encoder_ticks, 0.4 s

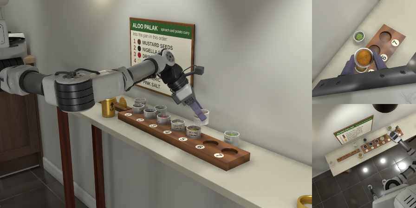R joints 80 91 -86 105 -120 75 62, 788 -300 118, 50 -32 -80, -55 -83 -1, 49. Torso joints 668. Camera 27 -1226 536, 51 81 -31, 85 -53 0
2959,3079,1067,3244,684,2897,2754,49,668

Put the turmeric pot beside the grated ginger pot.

2969,3064,1026,3190,656,2860,2757,39,667
